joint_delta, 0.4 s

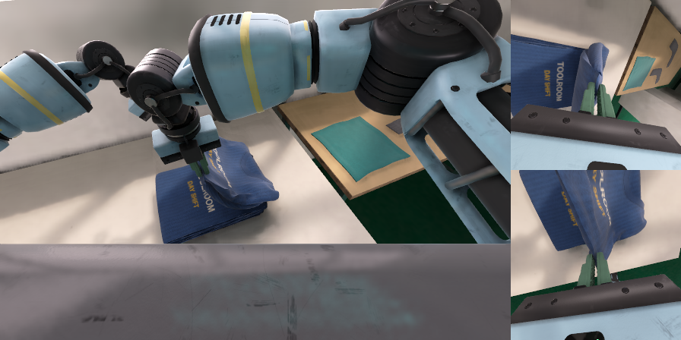R joints 115 -10 -103 81 -73 81 65, 371 122 1077, 3 -6 -100, 37 -93 6, 6. L joints 87 47 -74 85 -80 69 -123, 559 211 1075, 20 -51 -84, 32 -77 55, 7. Torso joints 513. Base. Head 0 52. Camera 93 0 1431, 62 0 -79, 0 -100 0

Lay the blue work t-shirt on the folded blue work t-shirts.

R486464487475490494509501 L476528503515502481480501 B500500500
